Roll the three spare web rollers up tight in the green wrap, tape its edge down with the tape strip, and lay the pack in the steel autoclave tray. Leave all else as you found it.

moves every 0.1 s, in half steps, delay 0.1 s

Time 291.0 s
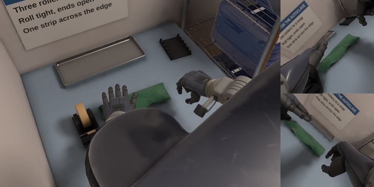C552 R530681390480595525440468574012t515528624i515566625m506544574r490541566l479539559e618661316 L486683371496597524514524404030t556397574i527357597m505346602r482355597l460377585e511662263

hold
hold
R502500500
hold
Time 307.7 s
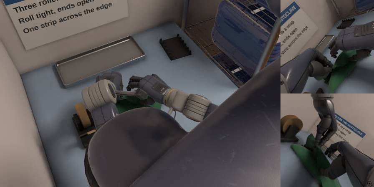C552 R496686398453579540439438550044t515517624i524576626m506576625r490540566l478539560e604665326 L479680391500599517497517402000t515458625i526451625m504452626r490457556l478458551e501666292

hold
hold
hold
hold
hold
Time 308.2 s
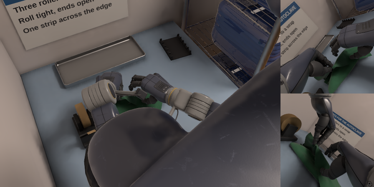C552 R497686398453579540439438550044t515517624i524576626m506576625r490540566l478539560e605665326 L479680391500599517497517402000t515458625i526451625m504452626r490457556l478458551e501666292

hold
hold
R505498491
R509496482
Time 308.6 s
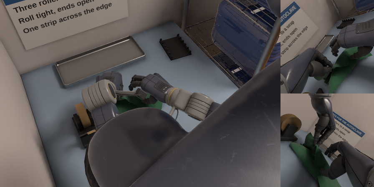C552 R497686397453579540439438550044t515517624i524576626m506576625r490540566l478539560e605665326 L479680391500599517497517402000t515458625i526451625m504452626r490457556l478458551e501666292

R510494478
R510494478t500504500i500495500m500496500 L500498498
R508496478500502500500i500498500m500498500 L495496495500498500500
R506500479500502498500t501511499i500495499m500495499r500500498l501500498 L488492490500494500500
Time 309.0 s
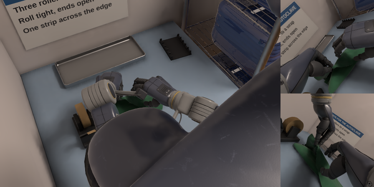C552 R499685393453579540439438550040t515519624i524574626m506574625r490540566l478539560e607665323 L479679391500599517497517402000t515458625i526451625m504452626r490457556l478458551e501666292

R505502479498502498500t500501500i500498500m500499500r499500500l501500500 L484490487500494500500
R505502479498504498500t500508499i500494499m500495499r500500499l500500499 L484492487500494500500
R503500479497504496500t499497500i500501500m500501500r500500501l500500501 L485492486500494500500
R503500481i500501500m500500501 L486492488500494500500
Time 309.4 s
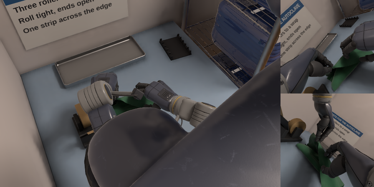C552 R500685389455580540440440553029t515526624i524569625m506571625r490540565l479539559e609664321 L475678389499598517502517402000t515458625i526451625m504452626r490457556l478458551e501666291

R502502487t500496501m500501501 L493494493
R501500496500502500500
R502500498 L502498498
R502498498500500500500
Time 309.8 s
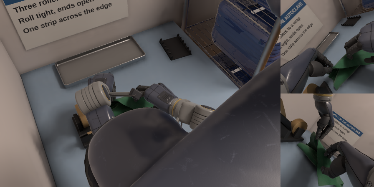C552 R500685387456581540440441554034t515522624i524571625m506572625r490540566l479539560e610664321 L474677388499599517504517402000t515458625i526451625m504452626r490457556l478458551e501666291

hold
hold
R497502492507506505500t500496500i500504500m500504500e503500504
R492502487512512510500e503500506
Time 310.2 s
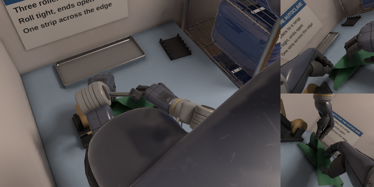C552 R500686387456579542442439554035t515522624i524572625m506572626r490540566l479539560e610664321 L474677388499599517504517402000t515458625i526451625m504452626r490457556l478458551e501666291

R489500482515516514500e500502510
R484498480519518515500e493504519
R482496477521518517500
R482496479521518519500
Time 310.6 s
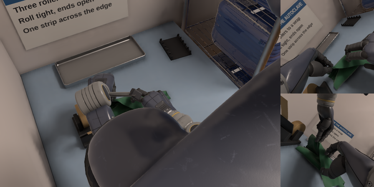C552 R497685383454568558456427552042t515519624i524575625m506575626r490540566l479539560e609665325 L474677388499599517504517402000t515458625i526451625m504452626r490457556l478458551e501666291

R483498483519516517500
R481498497512512512500
R479500510505506505500
R481502517502502502500
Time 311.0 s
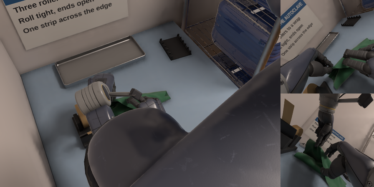C552 R493685382454558568468418548042t515519624i524575625m506575626r490540566l479539560e604666330 L474677388499599517504517402000t515458625i526451625m504452626r490457556l478458551e501666291

R483502521
R488500522
R491498520
R493498519
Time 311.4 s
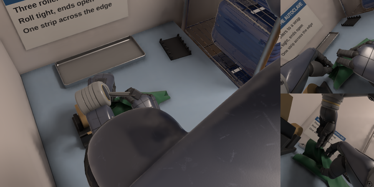C552 R489685387454557568468418547042t515519624i524575625m506575626r490540566l479539560e599666334 L474677388499599517504517402000t515458625i526451625m504452626r490457556l478458551e501666291

R493496519
R492494522
R493494517
hold
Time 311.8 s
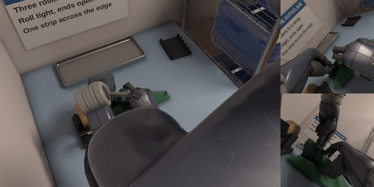C552 R487684392454557568468418547042t515519624i524575625m506575626r490540566l479539560e596666336 L474677388499599517504517402000t515458625i526451625m504452626r490457556l478458551e501666291

hold
hold
R502498500
hold
R497500492
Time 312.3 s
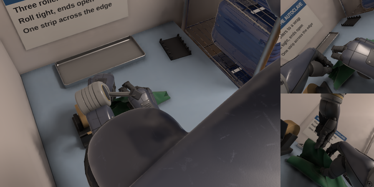C552 R487684392454557568468418547042t515519624i524575625m506575626r490540566l479539560e596666336 L474677388499599517504517402000t515458625i526451625m504452626r490457556l478458551e501666291

R491502483
R488502488
R488500500
R488498510
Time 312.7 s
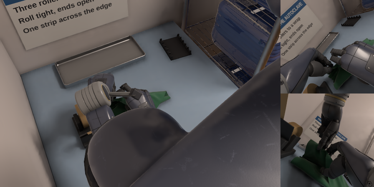C552 R484684391454557568468418547042t515519624i524575625m506575626r490540566l479539560e594666338 L474677388499599517504517402000t515458625i526451625m504452626r490457556l478458551e501666291

R491498516
R497498517
R505498515
R512498512 L504498497
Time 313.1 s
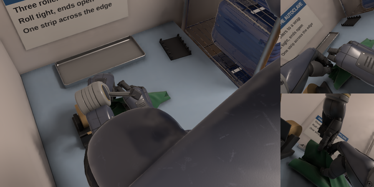C552 R483684395454557568468418547042t515519624i524575625m506575626r490540566l479539560e593666339 L474677388499599517504517402000t515458625i526451625m504452626r490457556l478458551e501666291

R517498507 L508498497
R521496506 L511500496
R521496506 L514500498500502500500
R521496503 L516498499
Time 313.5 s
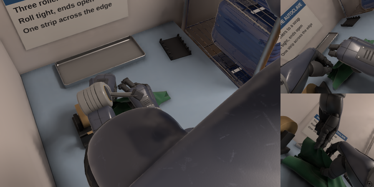C552 R487684397454557568468418547042t515519624i524575625m506575626r490540566l479539560e596666336 L476677387499599517503517402000t515458625i526451625m504452626r490457556l478458551e501666290

R521498503 L516498499500502500500
R513496502 L516498497500504500500
L516498497500504500500
R502498500 L512500498
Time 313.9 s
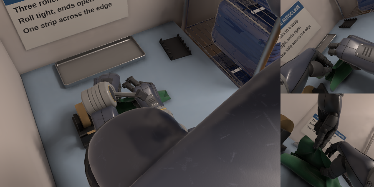C552 R489683397454557568468418547042t515519624i524575625m506575626r490540566l479539560e598666334 L479677387500599517501517401000t515458625i526451625m504452626r490457556l478458551e501666289

hold
hold
R504500497t500504500i500498500m500497500
R508500497t500506500i500490500m500489500
R508500499t500506500i500489500
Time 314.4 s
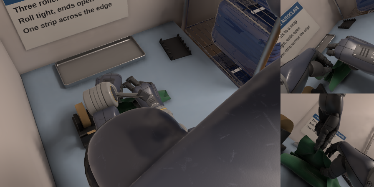C552 R490684397454557568468418547039t515520624i524574625m506574626r490540566l479539560e599666334 L480677387500599517501517401000t515458625i526451625m504452626r490457556l478458551e502666289

R508500499t500505500i500495500m500494500
R508498497t500504500i500497500m500498500
R508498497t500504500
R508500499t500503499i500498500m500497499
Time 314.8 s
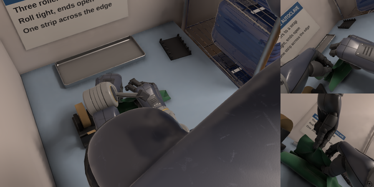C552 R491684397454557568468418547025t515526625i524566625m506565626r490540566l479539560e599666333 L480677387500599517501517401000t515458625i526451625m504452626r490457556l478458551e502666289

R508500499t500508498i499495499m500493498r500500498l500501498
R506500497t500504500i500495500m500495500r500500501l501500500
R505500495m500496501r500500501l500500501
R505502495t500501501i501497501m500497501r500500501
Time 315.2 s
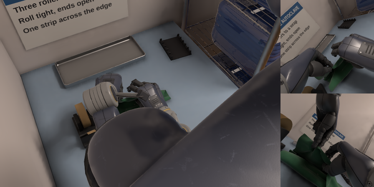C552 R492684397454557568468418547013t515533623i523561625m506560624r490540565l479539559e600666332 L480677387500599517501517401000t515458625i526451625m504452626r490457556l478458551e502666289

Rt500503500i500496500m500495500
R504500497t500504500i500495500m500494500
R503500495t500504500i500494500m500494500
R503500495t500504500i500495500m500494500
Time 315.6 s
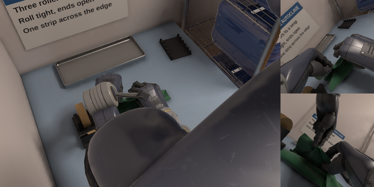C552 R493684396454557568468418547005t515535624i524556626m506554626r490540566l478539560e601666331 L480677387500599517501517401000t515458625i526451625m504452626r490457556l478458551e502666289

R503500495t500504500i500494499m500494499
R504500497t500504500i500494499
Rt500505500i500495499
Rt499506500
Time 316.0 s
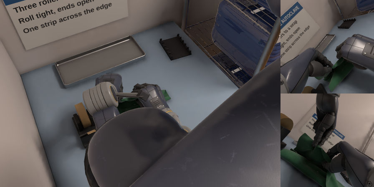C552 R494685396454557568468418547000t516538625i524550625m507550626r490540566l478539560e602666331 L480677387500599517501517401000t515458625i526451625m504452626r490457556l478458551e502666289

hold
Rt500512496i498495498m499493497r500500499l501500499
Rt501520492i496491496m498488494r500500497l501500497
Rt502526489i495488495m498486493
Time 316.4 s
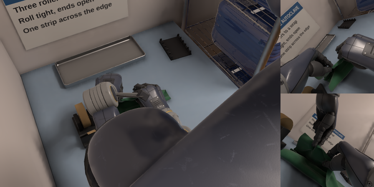C552 R494685396454557568468418547000t516539626i525549625m507551627r490540566l479539560e602666331 L480677387500599517501517401000t515458625i526451625m504452626r490457556l478458551e502666289

Rt502525489r500500497l501500497
Rr500500497l501500497
Rr500500497
Rr500500497l500500498
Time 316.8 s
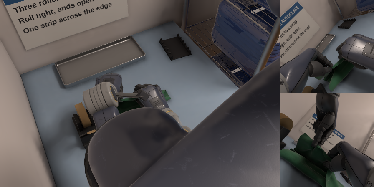C552 R494685396454557568468418547000t515540625i523549625m505547626r490540562l480539556e602666331 L480677387500599517501517401000t515458625i526451625m504452626r490457556l478458551e502666289

Rr500500497l500500498
Rl500500498
Rr500501498l500501498
hold
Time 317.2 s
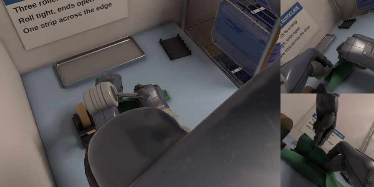C552 R494685396454557568468418547000t515540625i523549625m505547626r491541558l479540552e602666331 L480677387500599517501517401000t515458625i526451625m504452626r490457556l478458551e502666289

Rr499501498l500501499
Rr499501499l500501499
hold
Rr500502499l500501499
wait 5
R510494498493494493500 L508498499502502500500
R518490499486490488500 L514498500504504499500
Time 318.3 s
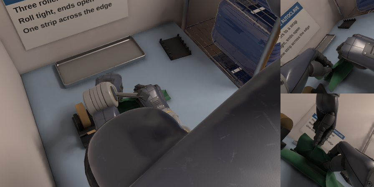C552 R494685396454558567467419548000t515540625i523549625m505547626r490543556l478542551e602666331 L480677387500599517501517401000t515458625i526451625m504452626r490457556l478458551e502666289

R522488498484488487500 L516498499
R522486498484488487500 L516500499504502501500
R522486498484488487500 L514500500504502501500
R522486498485488486500 L514498500504504499500
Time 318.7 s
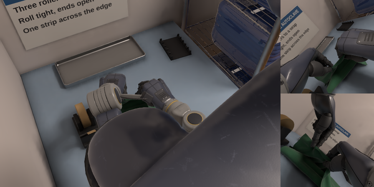C552 R499682395456572553453431554000t515540625i523549625m505547626r490543556l478542551e607665324 L483677388500598520498520402000t515458625i526451625m504452626r490457556l478458551e502666286

R520486499485486486500m499489493 L514498500504504499500
R520486501485486486500 L514500500
R520488499484488487500 L514500500504502499500
R518490497484488489500 L514500500
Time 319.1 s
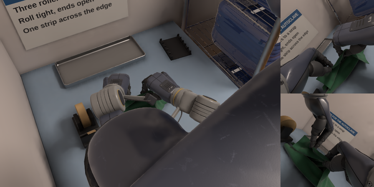C552 R503680395459582541441442557000t516540625i523549625m507549626r490543556l478542551e608664322 L486677388501597523496523403000t515458625i527451625m504452626r490457556l478458551e503666284

R510494496490490491500 L510498498502502502500
R503496495497496496500
hold
L500500498
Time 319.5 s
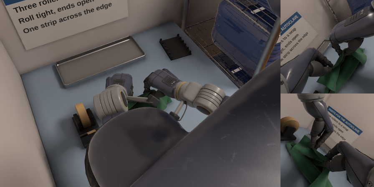C552 R505679395461585536437447557000t516540625i523549625m508549626r490543556l478542551e608664323 L487677388500597524495524403000t515458625i527451625m504452626r490457556l478458551e503666284

hold
hold
hold
hold
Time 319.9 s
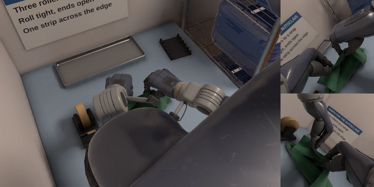C552 R505679395461585536437447557000t516540625i523549625m508549626r490543556l478542551e608664323 L487677388500597524495524403000t515458625i527451625m504452626r490457556l478458551e503666284

hold
hold
hold
hold
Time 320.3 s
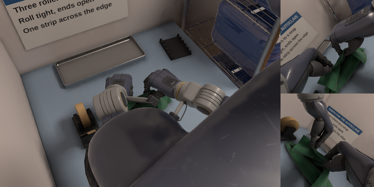C552 R505679395461585536437447557000t516540625i523549625m508549626r490543556l478542551e608664323 L487677388500597524495524403000t515458625i527451625m504452626r490457556l478458551e503666284

hold
hold
hold
hold
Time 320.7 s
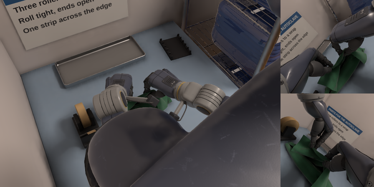C552 R505679395461585536437447557000t516540625i523549625m508549626r490543556l478542551e608664323 L487677388500597524495524403000t515458625i527451625m504452626r490457556l478458551e503666284

hold
hold
hold
hold
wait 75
